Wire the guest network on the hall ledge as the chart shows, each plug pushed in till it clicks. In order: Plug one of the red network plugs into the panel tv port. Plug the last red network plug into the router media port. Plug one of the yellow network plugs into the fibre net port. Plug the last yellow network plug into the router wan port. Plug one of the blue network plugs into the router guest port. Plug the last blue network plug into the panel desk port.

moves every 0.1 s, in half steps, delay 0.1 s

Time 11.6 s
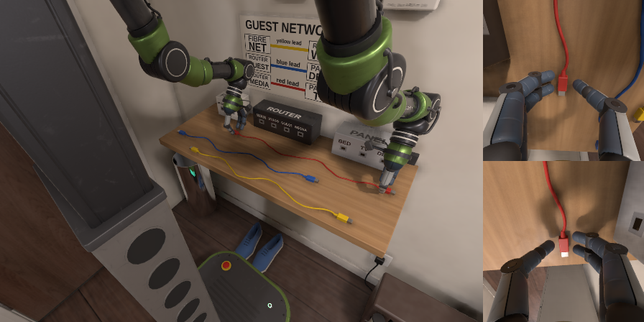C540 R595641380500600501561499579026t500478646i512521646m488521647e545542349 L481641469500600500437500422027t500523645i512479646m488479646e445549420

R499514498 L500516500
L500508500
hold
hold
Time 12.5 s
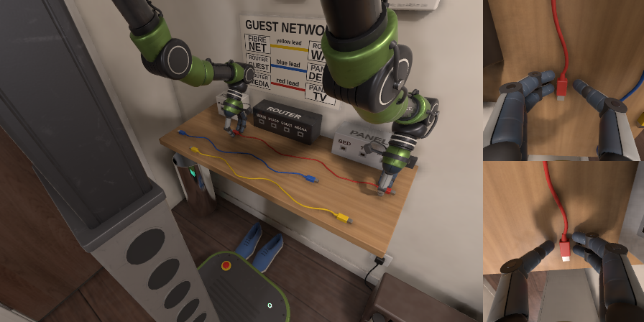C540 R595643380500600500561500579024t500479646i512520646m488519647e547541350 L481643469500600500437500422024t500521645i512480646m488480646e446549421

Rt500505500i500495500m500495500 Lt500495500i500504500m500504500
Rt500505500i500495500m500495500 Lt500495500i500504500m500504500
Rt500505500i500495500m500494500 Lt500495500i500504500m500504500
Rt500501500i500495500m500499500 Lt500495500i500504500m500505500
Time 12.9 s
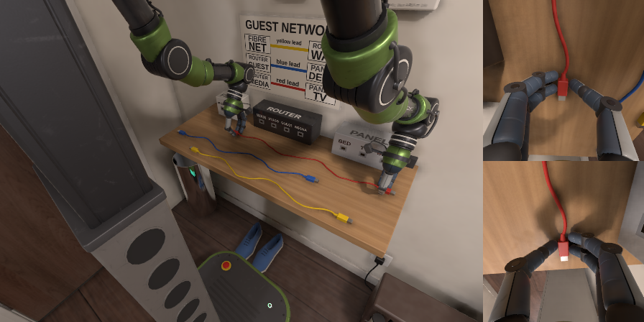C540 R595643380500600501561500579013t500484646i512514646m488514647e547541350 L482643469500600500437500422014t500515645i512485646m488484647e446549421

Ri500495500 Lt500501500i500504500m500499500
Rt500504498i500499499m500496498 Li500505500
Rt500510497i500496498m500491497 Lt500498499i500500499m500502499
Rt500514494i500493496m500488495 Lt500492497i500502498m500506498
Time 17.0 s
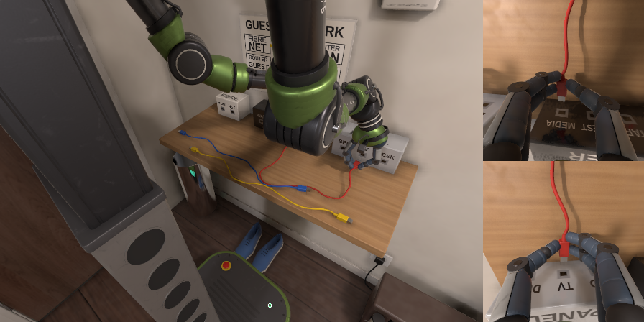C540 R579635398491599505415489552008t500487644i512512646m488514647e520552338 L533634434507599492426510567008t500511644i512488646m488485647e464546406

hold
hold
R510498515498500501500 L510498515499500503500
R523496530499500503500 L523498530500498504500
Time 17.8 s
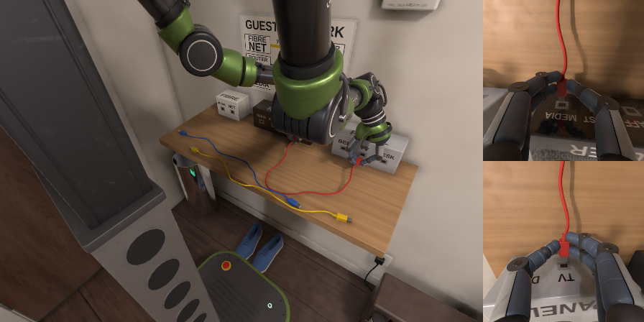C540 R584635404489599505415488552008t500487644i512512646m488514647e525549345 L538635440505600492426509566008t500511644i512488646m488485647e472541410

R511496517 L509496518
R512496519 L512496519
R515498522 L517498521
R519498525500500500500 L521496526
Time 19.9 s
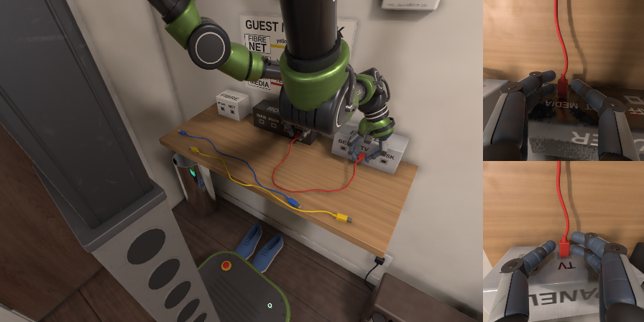C540 R586632406489599505415488552027t500477645i512522646m488522646e526549346 L539632442505600492425509565028t500523645i512479647m488478647e473541411

R462458449502538499500 L404466498500464496500
R455470436502552499500 L376480503502450495500
R453482433502558499500 L364486506502446495500
R455490432500562500500 L361490505502444495500
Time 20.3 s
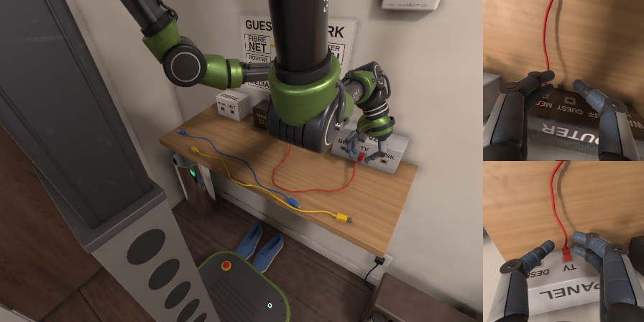C540 R580626397492599509430488571027t500478645i512522646m488522646e520552337 L522627442510599495412511547028t500523646i512478646m488479647e454549407

R457494431500562500500 L361492505502444495500
R459496432500562500500 L363494504502444495500
R459498430500562500500 L363494504502446495500
R457498431500562500500 L363496504504444494500
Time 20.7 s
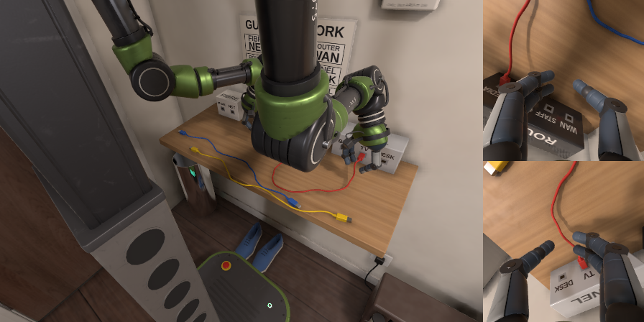C540 R573626386495599512459487590027t500478645i512522646m488522646e514553329 L500626443514599500403514518028t500523646i512478646m488479647e434553401

R457500431500562500500 L361498503504444494500
R457504431502562499500 L361500505505442496500
R457508431503560497500 L364502506503442497500
R457510431503560497500 L367504507500442500500
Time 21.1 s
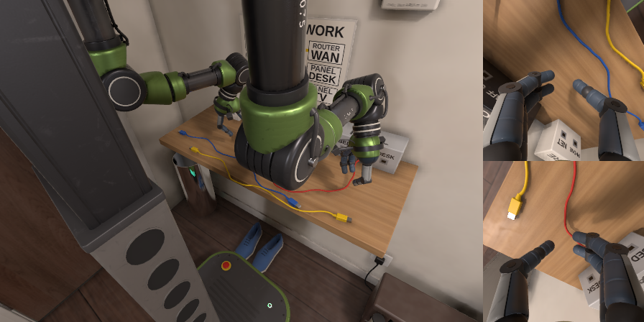C540 R566626375501599514492487599027t500478645i512522646m488522646e508554321 L478626444516598507402517486028t500523646i512478646m488479647e419553391

R457514431503560497500 L368508504499442503500
R461516436504562498500 L369514502497438503500
R461522440502562499500 L374520497496434506500
R467528451500562500500 L387528494494432507500
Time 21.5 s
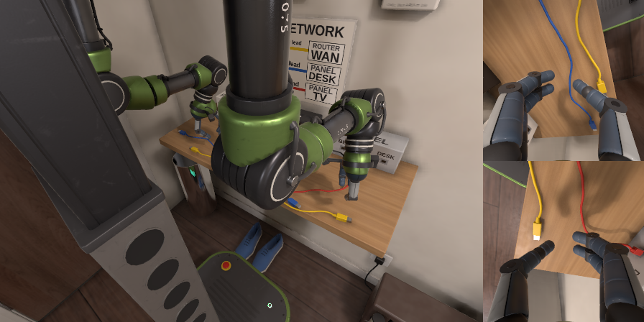C540 R560629365507599514526485595027t500478645i512522646m488522646e501553314 L457628445513599510413516454028t500523646i512478646m488479647e415551380

R473532459499560503500 L404534492494432507500
R478534468497554503500 L426536493494438507500
R484530476497544503500 L446534496493448505500
R490520485497528503500 L469524498495466504500
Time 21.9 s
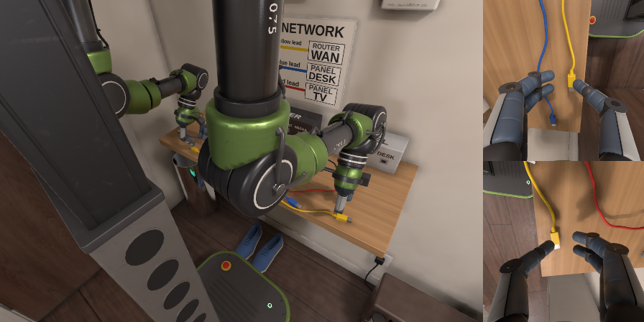C540 R556634359510599510554486583027t500478645i512522646m488522646e498553313 L443634444506599510434511426028t500523646i512478646m488479647e418551377

hold
hold
R499500498500502500500
hold
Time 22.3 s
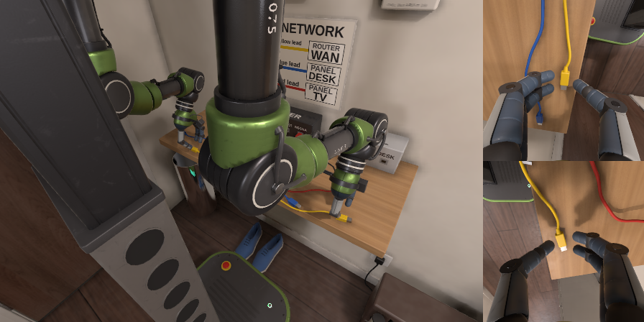C540 R556635358510599509559487579027t500478645i512522646m488522646e498553313 L442635444504600509440510421028t500523646i512478646m488479647e419551377

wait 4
R500500500 L501500502
hold
hold
hold
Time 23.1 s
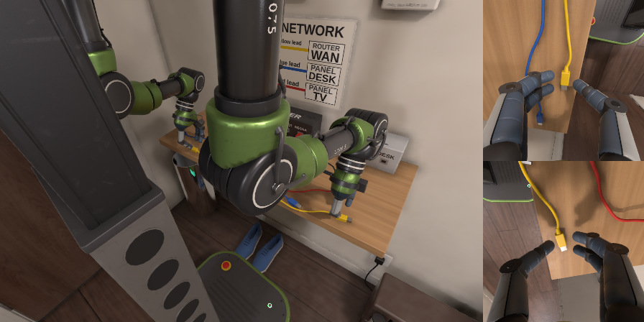C540 R556635358510599509559487579027t500478645i512522646m488522646e498553313 L442635444504600509440510421028t500523646i512478646m488479647e419551377

hold
R499506498495490504500 L497506499496500502500
R499512498489482509500 L499514498491500504500
R499516498486476512500 L500518500487498505500
R499516498487478512500 L500518500487498505500
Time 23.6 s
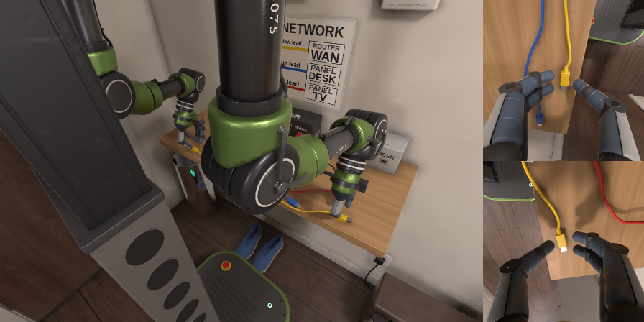C540 R556637358506600506555491583027t500478645i512522646m488522646e501553315 L442637444503600506439507421028t500523646i512478646m488479647e420552380

R499522498489486511500 L500522500491498504500
R499526498 L499528498493500503500
R497528499495498504500 L499528498
R497524499 L499524498498500501500
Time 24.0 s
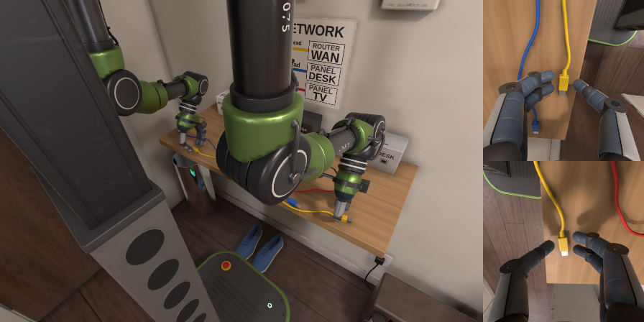C540 R556640358501600501549499587027t500478645i512522646m488522646e505553319 L442641444501600501440501420028t500523646i512478646m488479647e422553384

R497516499 L497516499
R499508498
hold
hold
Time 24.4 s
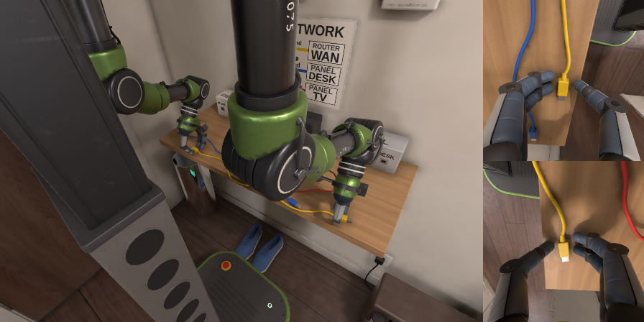C540 R555643358500600500548500587027t500478645i512522646m488522646e506553319 L442643444500600500440500420028t500523645i512478646m488479647e423553385

Rt500503500i500497500m500496500 Lt500496500i500503500m500504500
Rt500504500 Lt500495500i500504500m500505500
Ri500496500m500496500 L500500500m500505500
Rt500504500i500496500m500496500 Lt500495500i500504500m500505500
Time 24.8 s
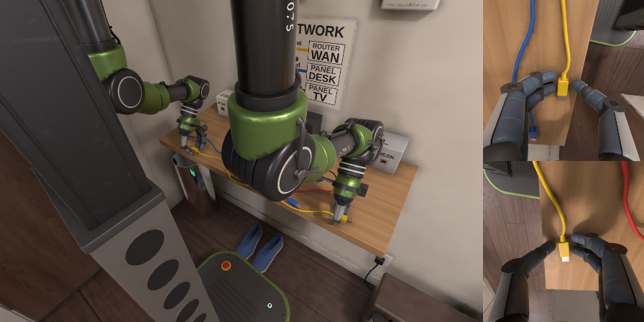C540 R555643357500600500548500587021t500481645i512519646m488518646e506553319 L442643444500600500440500420021t500520645i512481646m488483647e423553385

Rt500504500m500496500 Lt500495500i500504500m500505500
Rt500504500i500496500m500496500 Lt500495500i500504500m500505500
Rt500504500m500496500 Lt500495500i500504500m500505500
Rt500499500i500496500m500500501 Lt500500499i500504501m500500499
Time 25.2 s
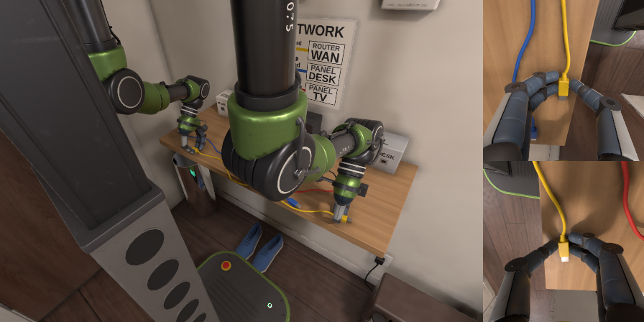C540 R555643358500600500548500587014t500484645i512515646m488515647e505553319 L442643444500600500440500420013t500516646i512486646m488486647e423553385

R500500500t500499500i500496501 Lt500501499i500504500m500500499
Rm500501500 Li500505500
Ri500496500 Li500505500
Ri500494500 Lt500501500i500505500
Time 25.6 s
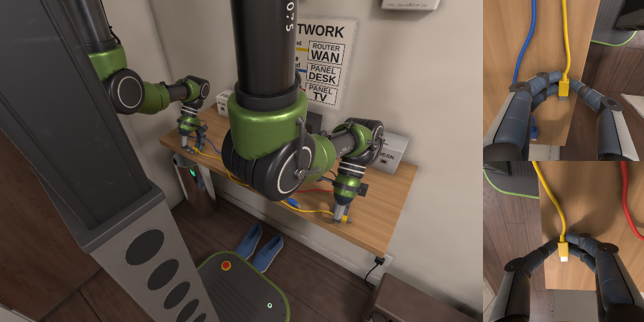C540 R556643358500600500548500587013t500483645i512512647m488515647e506554319 L442643444500600500440500420013t500517645i512490647m488486646e423553385

Li500506500
Rt500505498i500497498m500496498 Lt500498500i500503499m500502500
Rt500510496i500494496m500491497 Lt500492497i500506497m500506498
R497492497502498499500t500514494i500491495m500489496 L497496497502500499500t500487495i500509495m500509497
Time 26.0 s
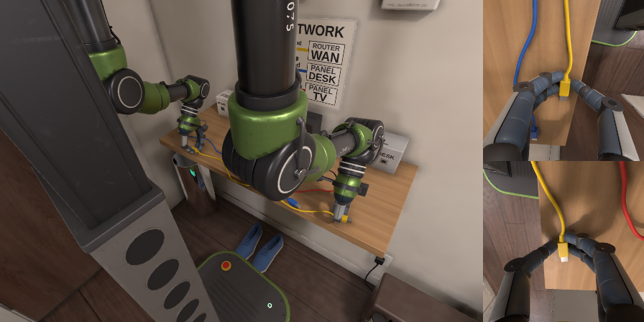C540 R556643358500600500549500587010t500484645i512509646m488514646e506554319 L442643444500600500440500420011t500517645i512492647m488487646e423553385

R497476499506498493500 L497484497506502498500t500487494i500510495m500509496
R492460516513488488500 L502464506511510495500t500487495i500510495m500510496
R482446546518476486500 L509446518514524492500
R469438577520462485500 L517438530516538491500
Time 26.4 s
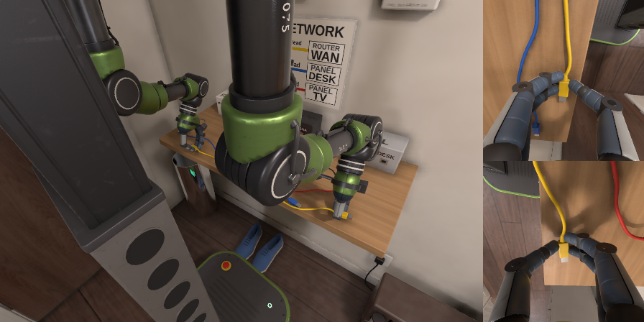C540 R555638360505600505543493590008t500486644i512509646m488513646e502553315 L442639445503600505436505423009t500515644i512492646m488487646e421552382

R458440597519454488500 L520438539512548493500
R450446605518450491500 L524444544509554496500
R444452607517450493500 L527448545506556498500
R441454608515450494500 L530450546503556501500
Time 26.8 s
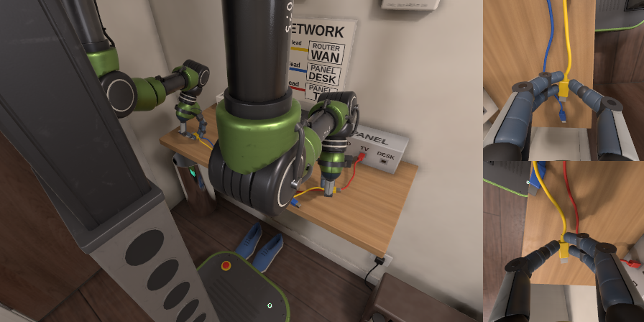C540 R548629377508598517518482597008t500486644i512509646m488514646e503553312 L446629452508599509418512444009t500515644i512492646m488487646e420552381

R438456607514450497500 L528452547501556502500
R436456608514448497500 L529452549497556503500
R438458607512448497500 L529454551495556504500
R439460609509448496500 L531454550494556502500
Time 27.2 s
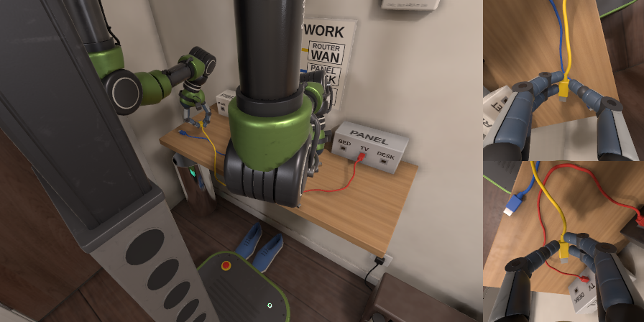C540 R538622395505597526489475596008t500486644i512509646m488514646e507553316 L451622460509599505404510473009t500515644i512492646m488487646e422553387

R439462611507450497500 L531454550494556502500
R438464612505450496500 L532454552494556502500
R438464612503450497500 L531456550496556502500
R438462612501450497500 L531456550497556499500
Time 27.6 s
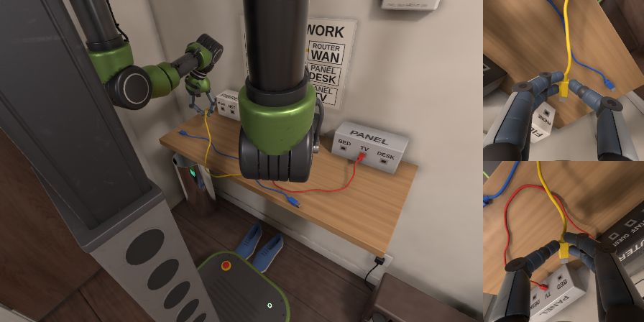C540 R528616413499596529462473589007t500486644i512508646m488514646e509553327 L456614469508600499400509504009t500515644i512492646m488487646e426554394

R439462611498452496500 L529456549497556499500
R439460611496452495500 L529456549499556498500
R439458611494452496500 L529456549499556498500
R442456612488452496500 L528458547499556498500
